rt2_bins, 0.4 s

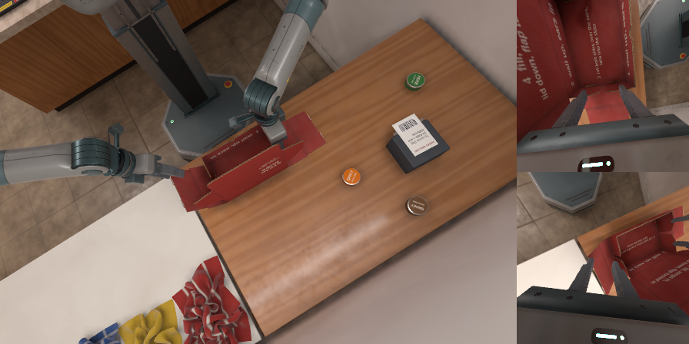R 557 -172 147, 7 28 -96, 55 79 27, 44. L 620 140 83, 0 -2 -100, -100 10 0, 78. Base. Camera 950 29 922, -31 2 -95, 53 83 -16

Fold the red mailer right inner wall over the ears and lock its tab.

0 139 89 116 134 107 183 167 128 128 128 128 128 128 98 128 128 128
